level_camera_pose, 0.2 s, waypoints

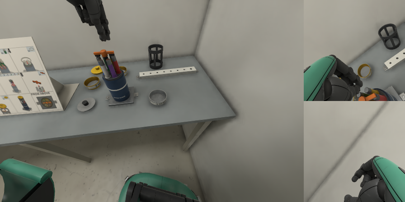R 175 -298 262, 13 82 56, 19 -58 80, 17, tips 15 24 124, 15 70 126, 6 43 74, -10 40 66, -22 39 60. L -159 120 367, 0 100 -1, 8 -1 -100, 0, tips 15 -45 123, 24 -50 125, 5 -49 124, -10 -42 57, -22 -42 51. Base. Head 13 38. Camera 388, -4 78 62, 100 5 0
R544426316513582556519442580017t500500500i500500500m500500500r500500500l500500500 L460530342500600499508499400000t500500500i500500500m500500500r500500500l500500500 B500500500 E500500

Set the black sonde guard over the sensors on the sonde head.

R544425315513582556519443580018r500501500 L468530353500600499508499400006t501516503i502482503m501480503r500501504l501501502
